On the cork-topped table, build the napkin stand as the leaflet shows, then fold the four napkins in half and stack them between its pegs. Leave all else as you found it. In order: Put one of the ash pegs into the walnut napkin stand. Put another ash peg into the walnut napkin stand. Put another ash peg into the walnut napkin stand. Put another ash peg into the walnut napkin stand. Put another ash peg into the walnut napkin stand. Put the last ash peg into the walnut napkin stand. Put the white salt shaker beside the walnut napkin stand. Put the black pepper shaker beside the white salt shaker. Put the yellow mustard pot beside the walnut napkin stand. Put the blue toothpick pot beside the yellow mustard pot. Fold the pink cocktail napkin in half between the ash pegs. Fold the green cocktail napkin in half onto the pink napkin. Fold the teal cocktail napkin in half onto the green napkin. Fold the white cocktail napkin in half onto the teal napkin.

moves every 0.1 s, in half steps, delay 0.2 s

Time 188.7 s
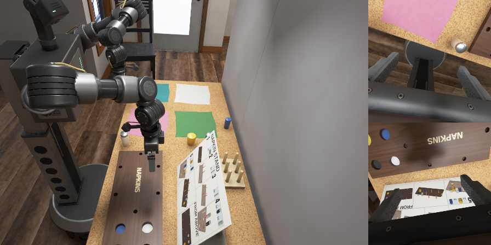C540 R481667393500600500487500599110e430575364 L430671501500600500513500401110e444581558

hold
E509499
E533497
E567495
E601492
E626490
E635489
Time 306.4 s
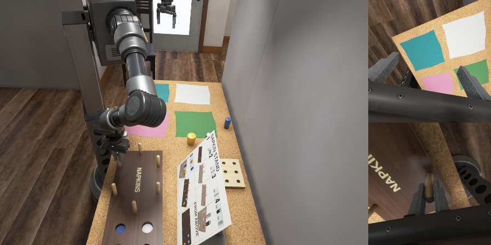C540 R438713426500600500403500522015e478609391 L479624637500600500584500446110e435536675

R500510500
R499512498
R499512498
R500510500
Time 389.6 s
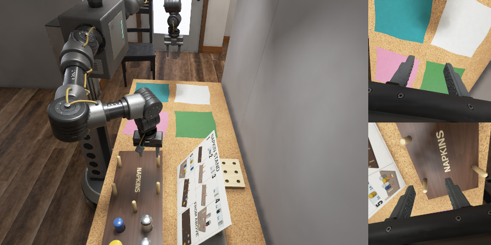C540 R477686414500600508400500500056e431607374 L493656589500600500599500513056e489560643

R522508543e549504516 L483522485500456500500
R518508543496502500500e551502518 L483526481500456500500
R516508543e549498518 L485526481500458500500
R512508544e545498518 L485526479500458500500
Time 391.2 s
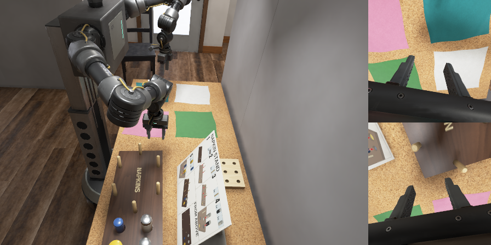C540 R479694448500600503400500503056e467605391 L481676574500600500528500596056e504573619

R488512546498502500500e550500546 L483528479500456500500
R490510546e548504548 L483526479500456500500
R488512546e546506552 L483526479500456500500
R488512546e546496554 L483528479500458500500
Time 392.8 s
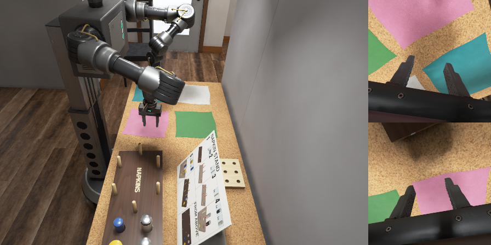C540 R469704481500600500400500505056e494613429 L467697557500600500427499568056e509594588

R471524533e514516560 L481530477500456498500
R471524531e508524556 L481534475500456500500
R471524531 L481536475498458500500e491548476
R473524531 L481542477498458500500e490566490
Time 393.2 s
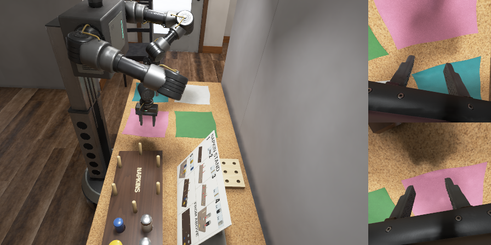C540 R463710487500600500400500505056e497617443 L463704551500600500409500541056e508602578

R473522531 L481544481500460500500e490566492
R477520527 L485542485500464500500
R481516521 L487536486500472500500
R487512515 L490526490500480500500
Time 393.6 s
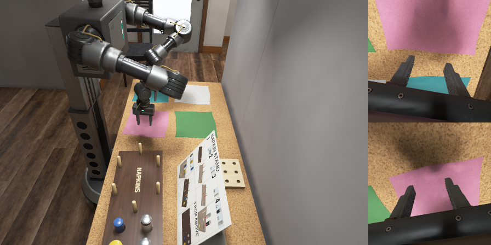C540 R459714493500600500400500505056e498622450 L460711548500600500402500518056e506611577

R490506508 L494516492500488500500
hold
R498500502
L500500500
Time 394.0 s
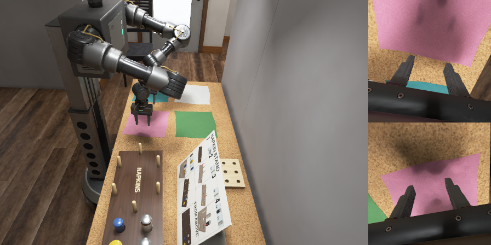C540 R456716495500600500400500505056e497625456 L459716546500600500400500505056e505618575

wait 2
R500504500 L500502500
R500506500 L500506500500498500500e499518514
R500512500 L500512500e495530518
R500518498 L498518500e493534516
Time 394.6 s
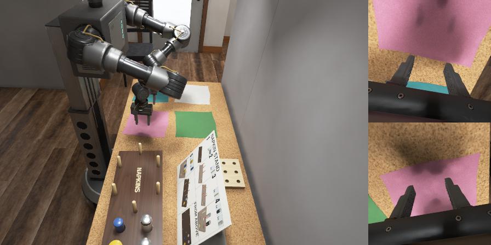C540 R456716495500600500400500505056e497626456 L459716546500600500400500505056e504619576

R500526498 L498526500e493534514
R500530498 L500530498e492532512
R500536500 L500536498e490532510
R502540498 L500540498e490530508
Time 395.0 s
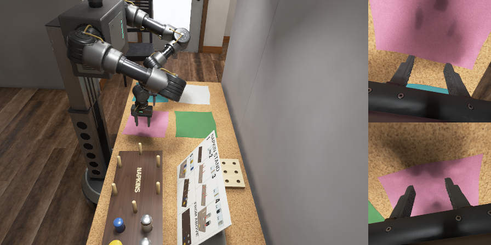C540 R456720495500600500400500505056e496629454 L458720546500600500400500504056e503625579

R500538498 L500538500e488532510
R500536498 L498536498e487538517
R500530500 L500528498e487538521
R502524500 L500524500e487534521
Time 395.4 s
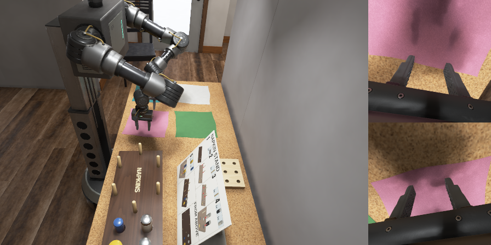C540 R456727495500600500400500505056e493635451 L458727546500600500400500505056e501631581

R500514500500498500500 L500516500
R500508500 L500510500498498498500
hold
R500502498
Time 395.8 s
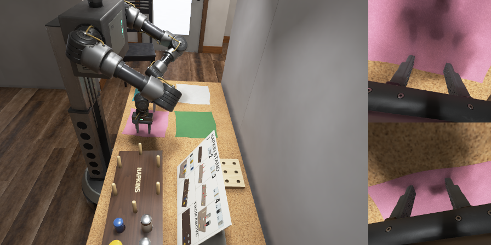C540 R456731495500600500400500504056e491637450 L458731545500600500400500504056e499636584

hold
hold
hold
hold
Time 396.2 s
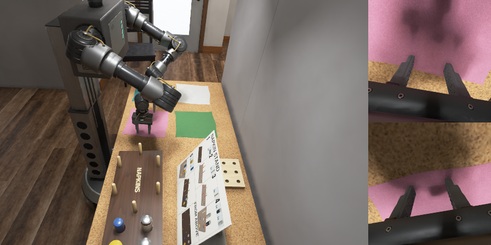C540 R456732495500600500400500504056e491637450 L458732545500600499400500504056e499636584

R500502502 L500502500
R500504502 L500504500
R498506500 L498506500
R498506500 L500506500
R500506500 L500506500
R500504500 L500506500
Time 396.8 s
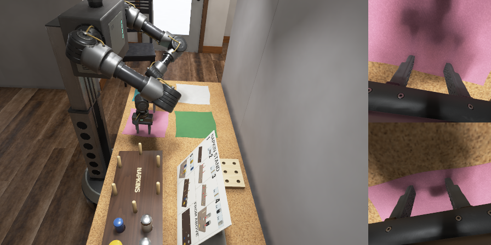C540 R456733495500600500400500504056e491638450 L458732545500600499400500504056e499637584

R500506500 L500506500
hold
R500504500
L500504500500500500500
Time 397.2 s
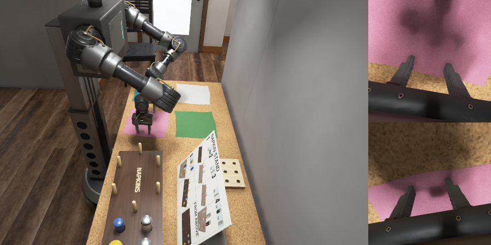C540 R456733495500600500400500504056e491638450 L458733545500600500400500504056e499637584

hold
hold
hold
R500504500502500500493 L500504500500500500494
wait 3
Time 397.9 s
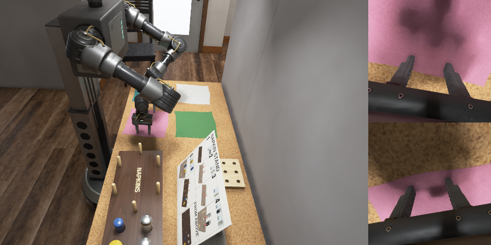C540 R456733495500600500400500504050e491638449 L458733545500600500400500504051e499637584

R500504500500500500495 L500504500500500500495
hold
hold
hold
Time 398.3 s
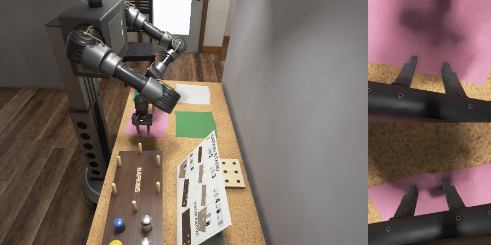C540 R456733495500600500400500504046e491638449 L458733545500600500400500504047e499637584

R500504500500500500495 L500502500500500500494
L500504500
hold
hold
R500504500500500500494 L500504500500500500495
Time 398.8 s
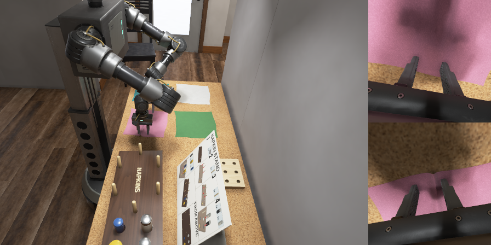C540 R456733495500600500400500504042e491638449 L458733545500600500400500504041e499637584

hold
hold
hold
R502504500500500500495 L500504500500500500494
hold
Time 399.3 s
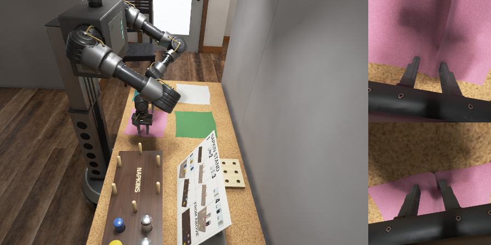C540 R456733495500600500400500504037e491638449 L458733545500600500400500504037e499637584

hold
R500506500
R500504500500500500495 L502504500500500500495
hold
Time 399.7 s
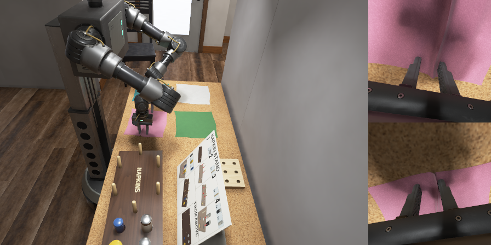C540 R456733495500600500400500504032e491638449 L458733545500600500400500504032e499637584

hold
hold
R500504500500500500495 L500504500498500500495
hold
hold
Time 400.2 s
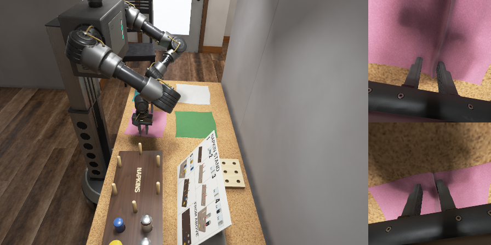C540 R456733495500600500400500504024e491638449 L458733545500600500400500504024e499637584

R500506500
R500504500500500500494 L500506500500500500494
hold
L500504500
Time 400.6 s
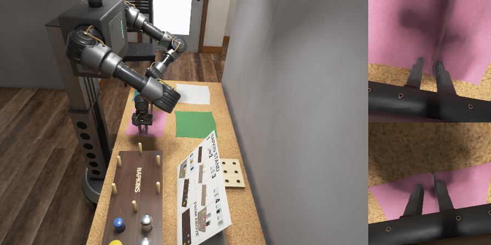C540 R456733495500600500400500504024e491638450 L458733545500600499400500504024e499637584

hold
R502506500502500500494 L500504500500500500495
hold
R502504500
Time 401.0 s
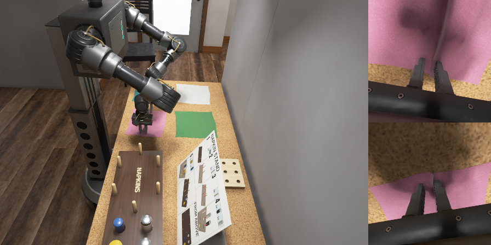C540 R456733495500600500400500504015e491638449 L458733545500600500400500504015e499637584

hold
R502504500500500500493 L502504500500498500493
R502504500500500500493 L502504500500498500493
hold
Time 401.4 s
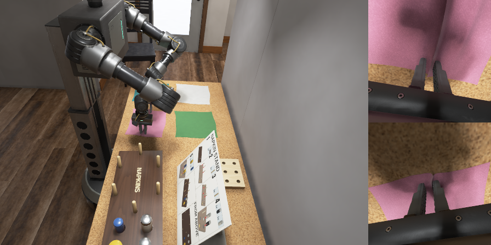C540 R456733495500600501400500504008e490638449 L458733545500600500400500504008e499637584

hold
R502506500
R502506500500500500495 L504506502
hold
R502504498
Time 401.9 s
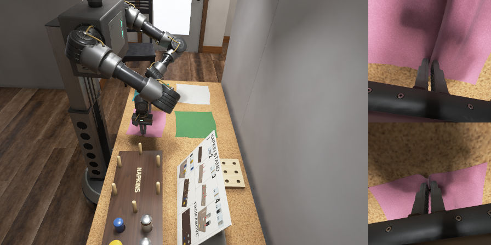C540 R456733495500600501400500504002e491638449 L458733545500600500400500504007e499638584

L504504502
hold
hold
R500506498
hold
hold
R502504498 L504506502
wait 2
R502506498 L504504502
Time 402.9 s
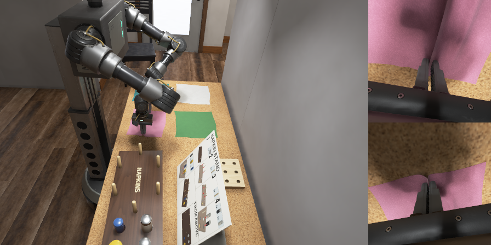C540 R456733495500600501400500504002e490638449 L458733545500600500400500503007e499638584

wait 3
R500504498
L504506502
hold
R502506498
L502504502
hold
hold
R500504498
L504506502
hold
R502506498 L504504502
hold
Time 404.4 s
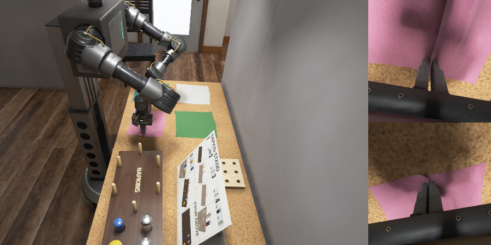C540 R456733495500600501400500504002e490638449 L458733545500600500400500503006e499638584

hold
hold
R502504498
L504506502
hold
hold
R500506498 L504504502
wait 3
R502504498 L502506502
hold
hold
R502506498 L504504502
hold
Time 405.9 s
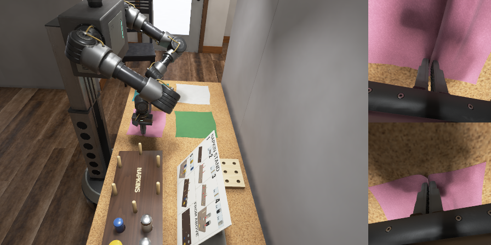C540 R456733495500600501400500504002e490638449 L458733545500600500400500503006e499638584

hold
R500504498
hold
L502506502
R502506498
hold
L504504502
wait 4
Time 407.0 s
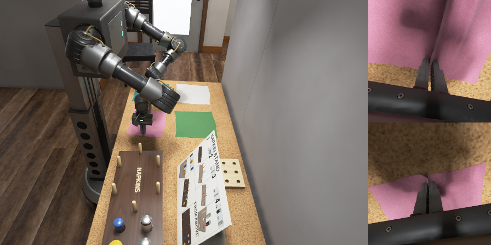C540 R456733495500600501400500504002e490638449 L458733545500600500400500503006e499638584

hold
L502500500500500500500
hold
L500500500500500500495
hold
L500500500500500500506
hold
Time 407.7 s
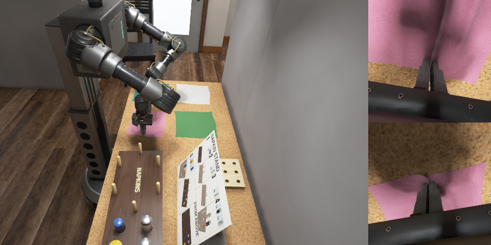C540 R456733495500600501400500504002e490638449 L458733545500600500400500503002e499638584

hold
hold
L500502498500500500495
L500502498500500500495
L500500500500500500495
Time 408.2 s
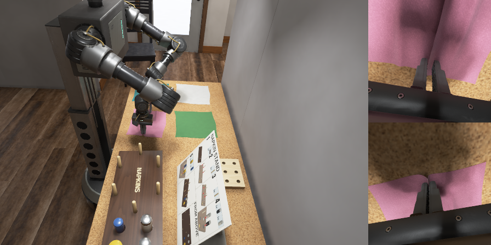C540 R456733495500600501400500504002e490638449 L458733545500600499400500503011e499638584

hold
L502500500500500500495
hold
hold
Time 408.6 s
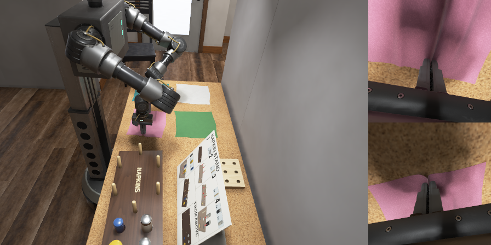C540 R456733495500600501400500504002e490638449 L458733545500600499400500503002e499638584

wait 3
R500502498
R502500498498500498500 L502500500502500500500
R502494498 L502494502
R500486498 L500486502
R500476500 L500476502500502500500
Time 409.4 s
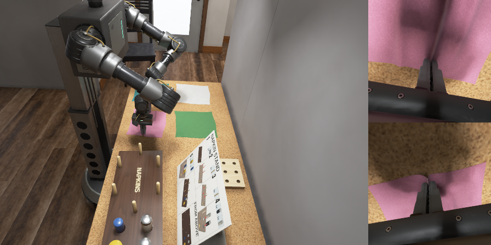C540 R456733495500600500400500504002e491638450 L458733545500600500400500503002e499637584

R498470500 L500470502
R500466500 L500466500
R500464500 L500464500
R500462500 L500462500
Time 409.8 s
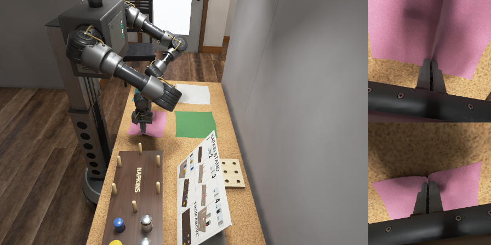C540 R456728495501600500400501504002e493635451 L458728545500600500400500504002e500634583

R500462500 L500462500
R500462500 L502462500
R502462500 L504464500
R504462500 L504464500
